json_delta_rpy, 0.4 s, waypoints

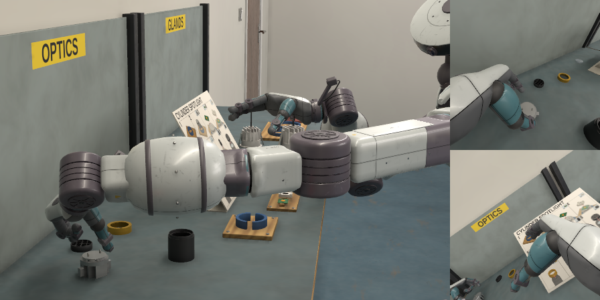R 669 92 245, 49 82 -31, 87 -44 21, 119, tips 21 -14 152, 30 130 154, 6 130 155. L 865 641 77, -12 -53 -84, -97 23 0, 49, tips 22 -11 153, 21 -105 155, 9 -54 93. Base. Camera 149 1928 600, 30 -93 -22, -95 -31 1

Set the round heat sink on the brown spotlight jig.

{"right": {"position": {"x": -0.6, "y": 0.0, "z": 0.4}, "index": {"index_x": 0.0, "index_y": -0.1, "index_z": 0.0}, "middle": {"middle_x": 0.0, "middle_y": -0.1, "middle_z": 0.0}}, "left": {"position": {"x": -4.5, "y": 4.2, "z": -16.1}, "rotation": {"roll": 6.5, "pitch": -0.9, "yaw": 0.3}, "thumb": {"thumb_x": -0.2, "thumb_y": -0.5, "thumb_z": 0.0}, "index": {"index_x": -0.1, "index_y": 0.2, "index_z": -0.1}, "middle": {"middle_x": 0.0, "middle_y": -0.5, "middle_z": 0.1}}, "base": {"forward": 0.1, "left": -0.2, "turn_left": 0.0}}
